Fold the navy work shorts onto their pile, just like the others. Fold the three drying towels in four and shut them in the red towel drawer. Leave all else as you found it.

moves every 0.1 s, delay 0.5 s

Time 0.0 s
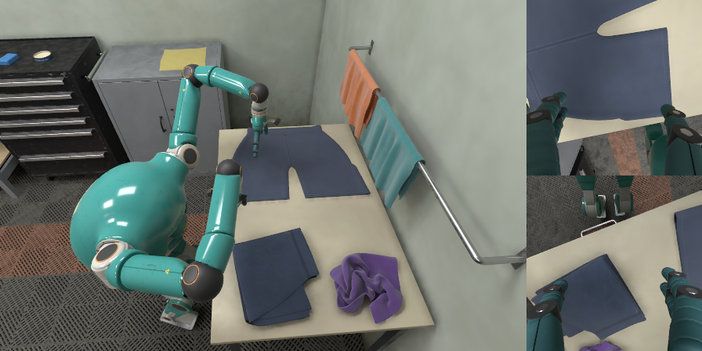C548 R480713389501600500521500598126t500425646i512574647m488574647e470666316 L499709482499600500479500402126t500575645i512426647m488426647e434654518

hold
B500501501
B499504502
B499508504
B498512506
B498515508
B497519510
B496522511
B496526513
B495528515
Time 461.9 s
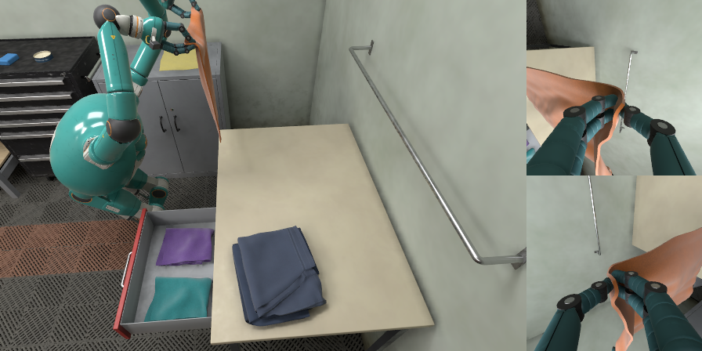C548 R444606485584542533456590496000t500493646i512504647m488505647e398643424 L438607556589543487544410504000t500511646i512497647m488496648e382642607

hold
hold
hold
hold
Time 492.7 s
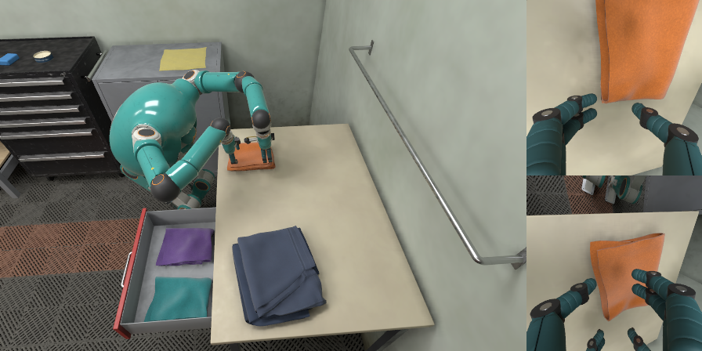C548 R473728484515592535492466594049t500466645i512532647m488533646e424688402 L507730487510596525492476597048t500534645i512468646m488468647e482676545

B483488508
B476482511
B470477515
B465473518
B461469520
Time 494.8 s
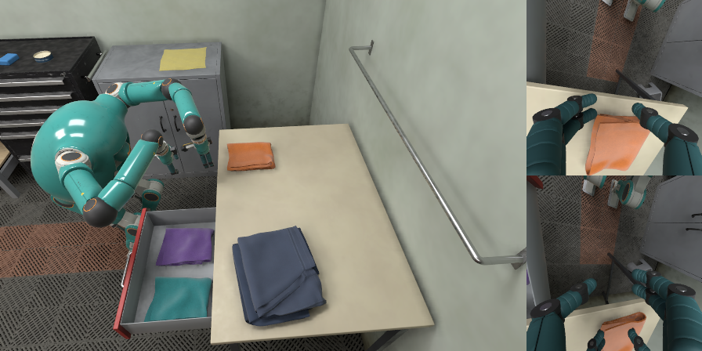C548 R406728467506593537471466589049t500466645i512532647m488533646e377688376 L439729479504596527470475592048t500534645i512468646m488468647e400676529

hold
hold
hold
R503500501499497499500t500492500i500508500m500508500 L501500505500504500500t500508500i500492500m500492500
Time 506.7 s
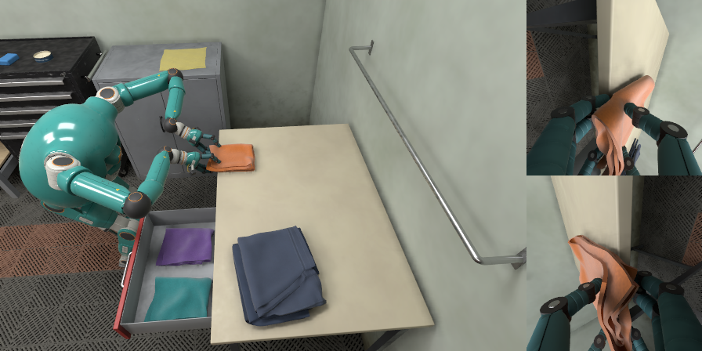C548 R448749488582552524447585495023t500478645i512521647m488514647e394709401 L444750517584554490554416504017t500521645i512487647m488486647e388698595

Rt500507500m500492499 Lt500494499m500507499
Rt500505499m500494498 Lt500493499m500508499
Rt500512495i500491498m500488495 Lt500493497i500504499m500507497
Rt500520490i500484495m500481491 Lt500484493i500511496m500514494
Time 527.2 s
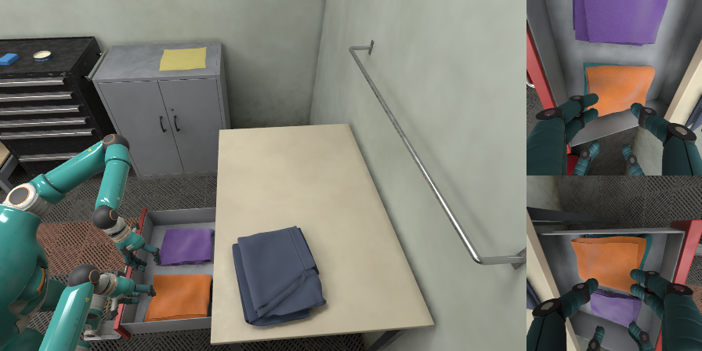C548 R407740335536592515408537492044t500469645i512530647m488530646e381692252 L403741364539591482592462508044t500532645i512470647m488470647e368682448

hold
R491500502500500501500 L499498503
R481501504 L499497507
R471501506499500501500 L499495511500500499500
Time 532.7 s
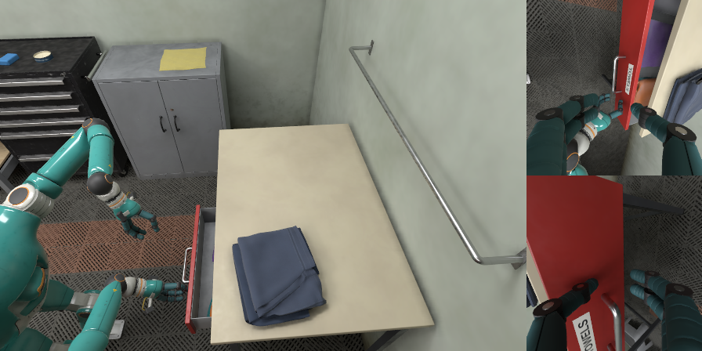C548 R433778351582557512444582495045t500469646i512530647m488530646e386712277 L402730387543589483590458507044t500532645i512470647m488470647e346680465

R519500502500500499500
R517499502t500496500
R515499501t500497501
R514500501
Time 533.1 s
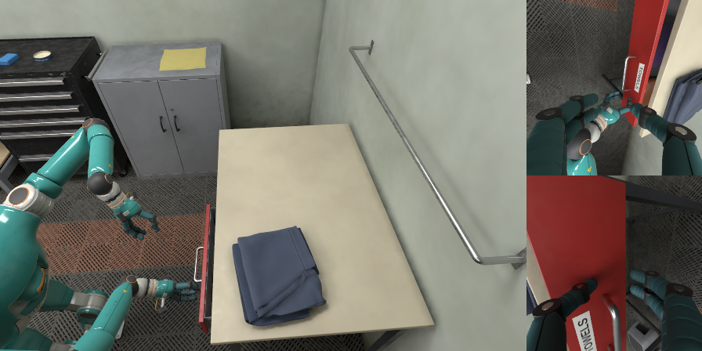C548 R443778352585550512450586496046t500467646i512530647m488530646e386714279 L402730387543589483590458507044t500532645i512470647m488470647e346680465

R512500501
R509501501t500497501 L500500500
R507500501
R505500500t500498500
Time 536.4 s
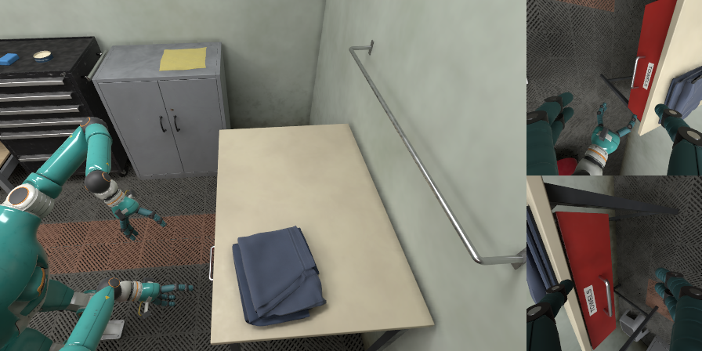C548 R429761342573566518434575495115t500433646i512565647m488566647e384695260 L401728388545588483589456507114t500567646i512435647m488434646e343679466

R488476484500499506500 L499499501
R488476484500499506500 L499499501
R489476483500500506500 L499499501
R489475483500500506500 L499498501500500499500
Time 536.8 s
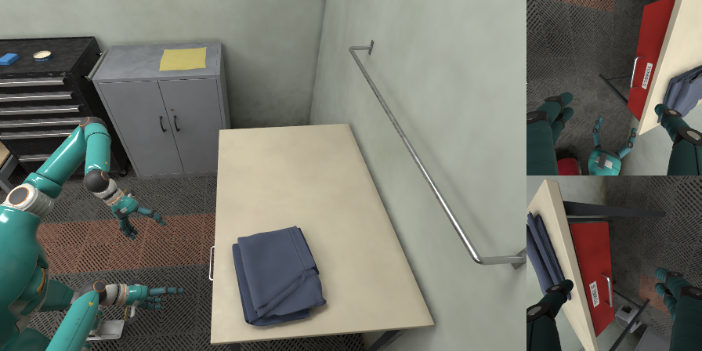C548 R423751336567572520428569494115t500433646i512565647m488566647e380686251 L401727388546587483589455507114t500566646i512435647m488434646e343679466

R490475483500500506500
R492476484500499506500 L500499500
R494479485500499505500 L500499500
R495483488500500504500
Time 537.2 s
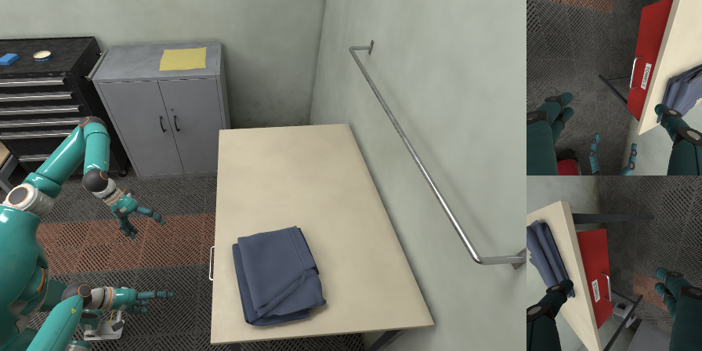C548 R417741329560577521422562493115t500433646i512565647m488566647e374678243 L400727389546587483589454507114t500566646i512435647m488434646e342679467

R496488492
R499494496500500501500 L500500501
R500499498
hold
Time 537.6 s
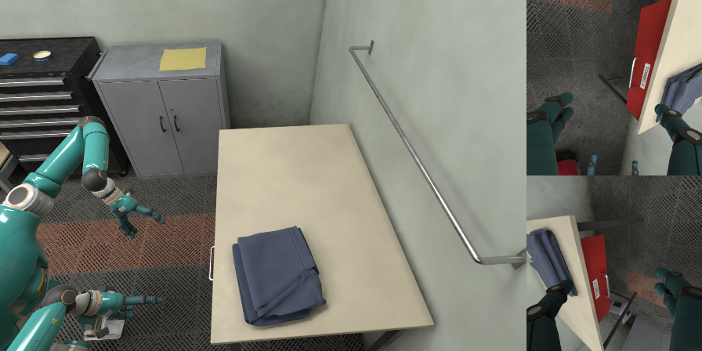C548 R413729321552582522417555493115t500433646i512565647m488566647e367673236 L400726389547587483588453507114t500566646i512435647m488434646e342679467

hold
hold
hold
hold
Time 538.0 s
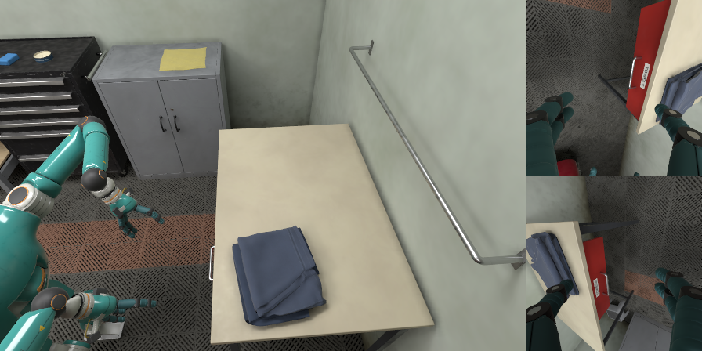C548 R412726318551583522416553493115t500433646i512565647m488566647e365671233 L400726389547587483588453507114t500566646i512435647m488434646e341679467

hold
hold
hold
hold
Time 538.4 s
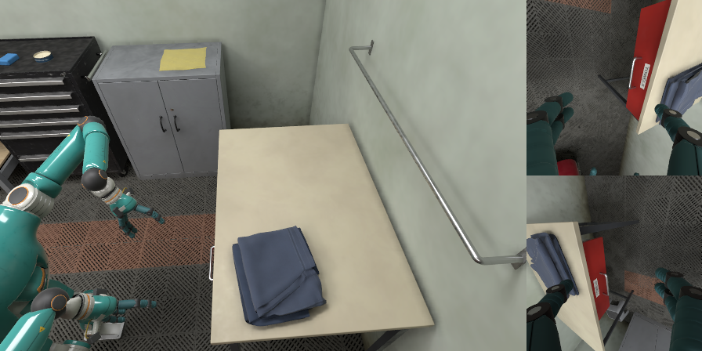C548 R412726318551583522416553493115t500433646i512565647m488566647e365672233 L400726389547587483588453507114t500566646i512435647m488434646e341679467

hold
hold
hold
hold
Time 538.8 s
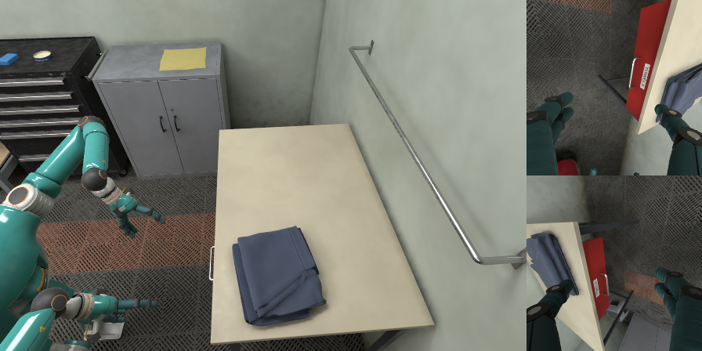C548 R412726318551583522416553493115t500433646i512565647m488566647e365672233 L400726389547587483588453507114t500566646i512435647m488434646e342679467

done
